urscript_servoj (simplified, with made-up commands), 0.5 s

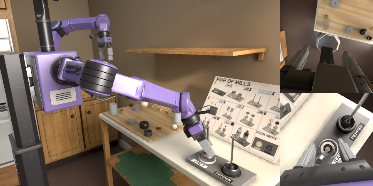R joints 65 102 91 104 -105 -58 -98, 423 -628 65, 34 -37 -87, -74 -68 0, 61. L joints 146 34 66 106 100 109 -153, 401 99 381, 0 0 -100, 0 -100 0, 94. Torso joints 732. Base. Camera -198 -1058 475, 57 79 -24, 80 -60 -5
right: servoj([1.1345, 1.7722, 1.5956, 1.8149, -1.8365, -1.0198, -1.7110])
right: rq_move(90)
left: servoj([2.5422, 0.5919, 1.1471, 1.8529, 1.7524, 1.8957, -2.6682])
left: rq_move(0)
set_torso([0.732])
set_base([0.000, 0.000, 0.0000])

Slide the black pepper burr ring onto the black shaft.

right: servoj([1.0874, 1.8232, 1.6956, 2.0783, -1.8371, -1.2778, -1.3461])
left: servoj([2.5434, 0.5904, 1.1470, 1.8491, 1.7526, 1.8989, -2.6717])
set_torso([0.731])
set_base([0.000, 0.000, 0.0002])
